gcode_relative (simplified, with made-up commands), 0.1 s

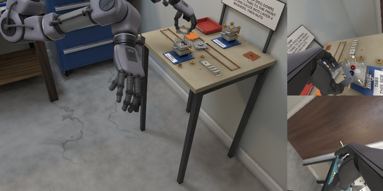R 339 -368 291, -13 -48 -87, 90 -42 10, 96, tips 15 -12 123, 26 105 124, 5 106 125, -16 106 122, -40 102 103. L 202 375 138, 1 1 -100, -95 -31 -1, 52, tips 14 -14 124, 24 -80 125, 5 -83 125, -12 -43 55, -28 -40 50. Base. Camera 670 -828 797, -37 65 -66, 85 52 3

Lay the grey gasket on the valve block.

T2 G91 G1 X3.5 Y-7.1 Z0.2 A-0.1 B-0.1 C-7.7 S37.9
